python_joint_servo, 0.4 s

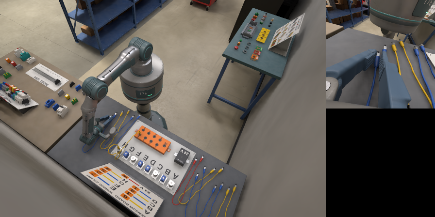R joints 48 85 72 -8 91 2, 251 -294 22, -72 59 -36, 66 74 -9, 12. Torso joints 400. Base. Camera 1019 -147 1254, -52 18 -84, 25 97 5
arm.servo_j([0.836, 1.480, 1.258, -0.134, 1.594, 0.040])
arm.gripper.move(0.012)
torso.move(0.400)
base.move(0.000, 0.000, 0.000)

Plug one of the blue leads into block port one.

arm.servo_j([0.837, 1.402, 1.334, -0.134, 1.592, 0.038])
arm.gripper.move(0.000)
